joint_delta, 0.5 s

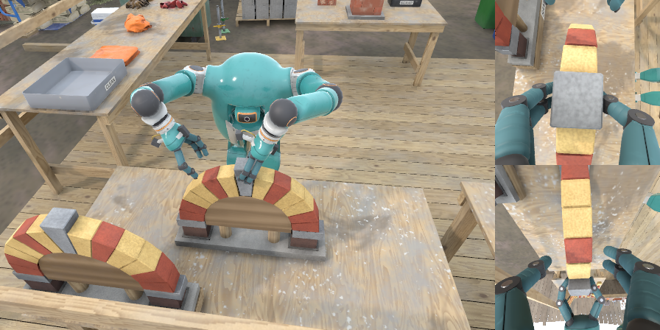R joints 122 44 -57 46 110 -100 -141, 620 -75 1147, -1 48 -88, -100 -1 1, 77, tips 0 -48 145, 12 47 147, -12 46 147. L joints 126 47 -73 51 -59 92 -142, 620 71 1129, 1 -45 -90, -100 0 -1, 51, tips 0 34 145, 12 -34 146, -12 -34 146. Torso joints 419. Base. Camera 1307 199 1795, -72 -13 -68, -14 99 -4

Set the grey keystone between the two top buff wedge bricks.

R503500501499500498501501t500500500i500500500m500500500 L493505501513499492503485t500484497i500513498m500513498 B500500500
